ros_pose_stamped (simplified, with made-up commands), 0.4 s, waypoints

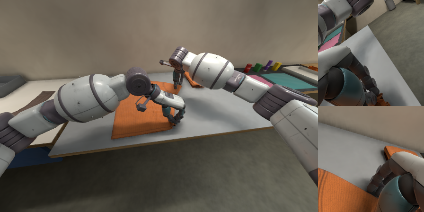R 925 -242 823, 0 0 -100, 83 -56 0, 47, tips 21 24 153, 30 91 155, 6 91 154. L 580 -129 842, 0 -13 -99, 0 99 -13, 0, tips 21 -54 152, 31 -65 154, 6 -66 154. Base. Head -8 42. Camera 263 -12 1228, 74 -11 -67, -14 -99 0
right_pose: {position: {x: 0.9253, y: -0.2417, z: 0.8231}, orientation: {x: -0.882, y: -0.471, z: -0.002, w: 0.000}}
right_gripper: {position: 0.0468}
right_thumb: {thumb_x: 0.0213, thumb_y: 0.0242, thumb_z: 0.1532}
right_index: {index_x: 0.0297, index_y: 0.0915, index_z: 0.1548}
right_middle: {middle_x: 0.0056, middle_y: 0.0913, middle_z: 0.1544}
left_pose: {position: {x: 0.5800, y: -0.1294, z: 0.8419}, orientation: {x: -0.002, y: 0.998, z: -0.065, w: 0.000}}
left_gripper: {position: 0.0000}
left_thumb: {thumb_x: 0.0209, thumb_y: -0.0538, thumb_z: 0.1515}
left_index: {index_x: 0.0314, index_y: -0.0647, index_z: 0.1540}
left_middle: {middle_x: 0.0061, middle_y: -0.0665, middle_z: 0.1539}
base: {forward: 0.0000, left: 0.0000, turn_left: 0.000}
head: {pan: -0.142, tilt: 0.733}

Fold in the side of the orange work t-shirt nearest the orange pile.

right_pose: {position: {x: 0.9245, y: -0.2416, z: 0.8203}, orientation: {x: -0.881, y: -0.473, z: -0.002, w: 0.000}}
right_gripper: {position: 0.0443}
right_thumb: {thumb_x: 0.0213, thumb_y: 0.0269, thumb_z: 0.1532}
right_index: {index_x: 0.0297, index_y: 0.0895, index_z: 0.1548}
right_middle: {middle_x: 0.0056, middle_y: 0.0918, middle_z: 0.1543}
left_pose: {position: {x: 0.5804, y: -0.1294, z: 0.8417}, orientation: {x: -0.001, y: 0.998, z: -0.063, w: 0.001}}
left_thumb: {thumb_x: 0.0243, thumb_y: -0.0732, thumb_z: 0.1434}
left_index: {index_x: 0.0291, index_y: -0.0515, index_z: 0.1480}
left_middle: {middle_x: 0.0067, middle_y: -0.0599, middle_z: 0.1505}
base: {forward: 0.0000, left: 0.0004, turn_left: 0.000}
head: {pan: -0.143, tilt: 0.733}
